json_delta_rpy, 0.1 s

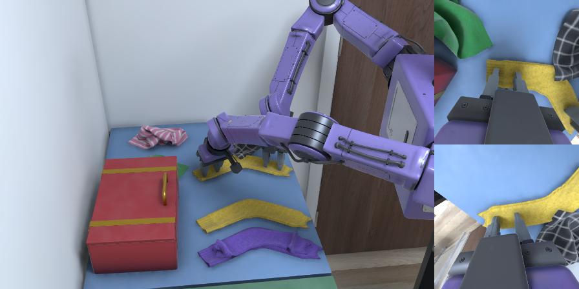R 408 -209 20, -3 -9 -100, 96 -28 -1, 34. L 599 -164 20, 23 -33 -91, -82 -57 0, 33. Base. Camera 435 950 890, 10 -82 -57, -99 -11 -2

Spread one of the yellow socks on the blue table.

{"right": {"position": {"x": -0.3, "y": -0.2, "z": -2.4}}, "left": {"position": {"x": 0.0, "y": -0.2, "z": -2.4}}}
